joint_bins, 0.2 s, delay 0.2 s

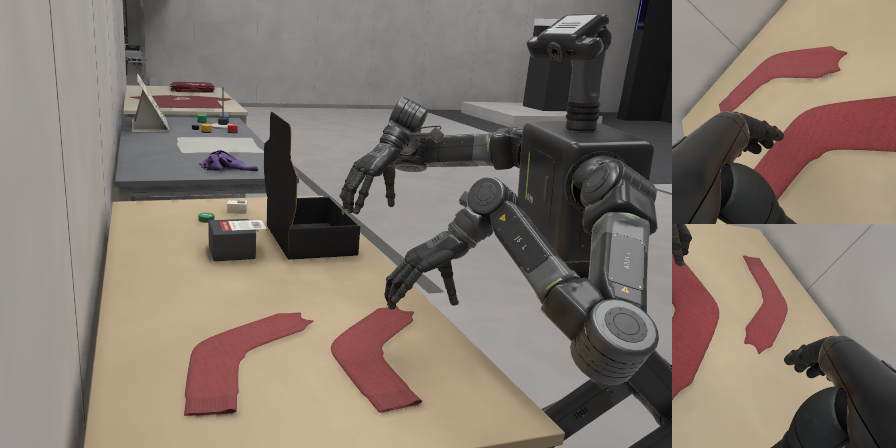R joints 78 36 -57 121 66 -86 36, 435 -55 213, 3 2 -100, 76 64 3, 96, tips 15 -12 123, 21 106 124, 4 106 125, -13 107 122, -28 104 102. L joints 35 57 -26 144 46 -100 56, 366 238 122, -1 0 -100, -100 0 1, 96, tips 15 12 123, 21 -106 124, 4 -106 125, -13 -107 122, -28 -104 102. Torso joints 255. Base. Camera 596 1268 594, -6 -95 -31, -100 4 5

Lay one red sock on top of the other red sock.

124 124 135 129 125 122 126 255 128 128 128 128 128 128 128 128 128 128 128 128 128 128 128 127 128 129 128 128 129 128 255 128 128 128 128 128 128 128 128 128 128 128 128 128 128 128 127 128 128 128
